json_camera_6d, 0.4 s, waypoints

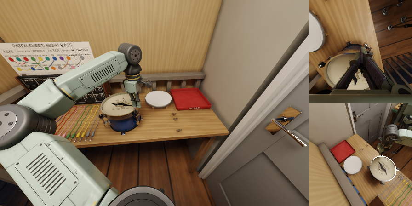R -92 6 542, 0 78 63, -25 61 -75, 0. Head -16 39. Camera 534, 0 -78 -63
{"arm": {"position": [-0.092, 0.006, 0.542], "rotation": [0.969, 0.154, -0.191, -0.246, 0.609, -0.754], "gripper": 0.000}, "head": [-0.280, 0.680]}

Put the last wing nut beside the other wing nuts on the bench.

{"arm": {"position": [-0.098, 0.018, 0.523], "rotation": [0.807, 0.372, -0.459, -0.590, 0.508, -0.627], "gripper": 0.020}, "head": [-0.275, 0.680]}
